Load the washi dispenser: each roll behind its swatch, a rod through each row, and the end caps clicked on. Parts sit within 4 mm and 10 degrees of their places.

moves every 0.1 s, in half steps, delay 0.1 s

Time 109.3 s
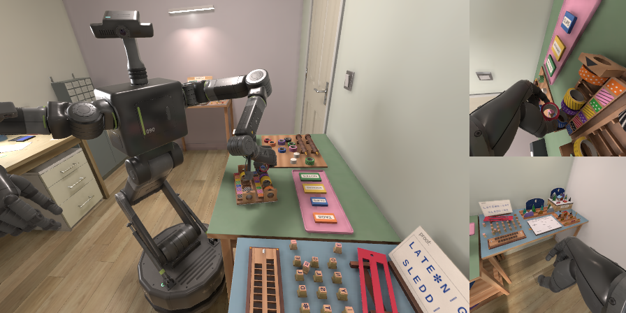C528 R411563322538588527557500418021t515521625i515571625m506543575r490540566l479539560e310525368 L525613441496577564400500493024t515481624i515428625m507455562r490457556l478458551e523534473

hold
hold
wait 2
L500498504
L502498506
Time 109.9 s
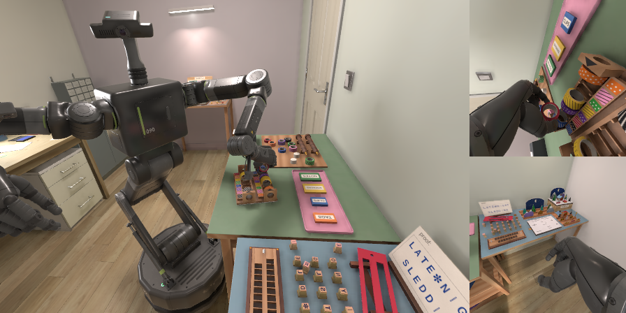C528 R411564322538588527557500418021t515521625i515571625m506543575r490540566l479539560e310525368 L525613441496577564400500493024t515481624i515428625m507455562r490457556l478458551e523534473

hold
hold
hold
L498510501
L498520501502500499500
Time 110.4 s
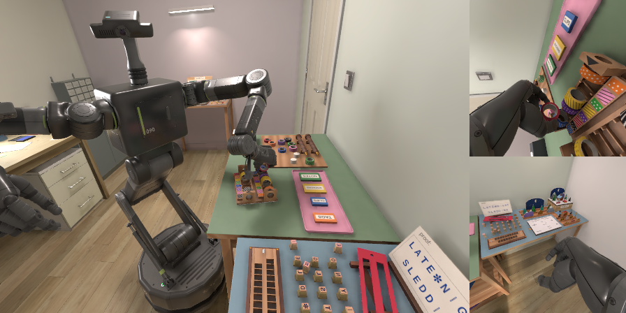C528 R411564322538588527557500418021t515521625i515571625m506543575r490540566l479539560e310525368 L525613442496577564400500493024t515481624i515428625m507455562r490457556l478458551e523534473

L500528500
L502530499
L502530499
L501526502
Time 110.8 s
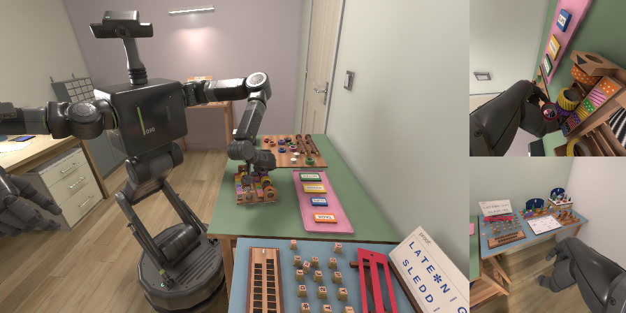C528 R411564322538588527557500418021t515521625i515571625m506543575r490540566l479539560e310525368 L525619441496576565400500493024t515481624i515428625m507455562r490457556l478458551e523539471

L501518502
L501510502
L499504503
L499502506501500502500
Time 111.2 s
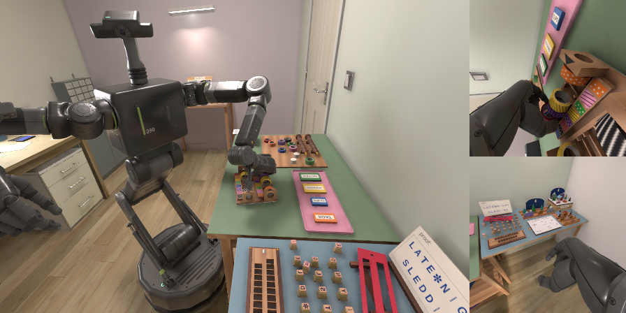C528 R411564322538588527557500418021t515521625i515571625m506543575r490540566l479539560e310525368 L525622441496576565400500493024t515481624i515428625m507455562r490457556l478458551e523541470

L500504504508500502500
L502506499517500501500
L501506494525500503500t500483497
L501508494527500502500
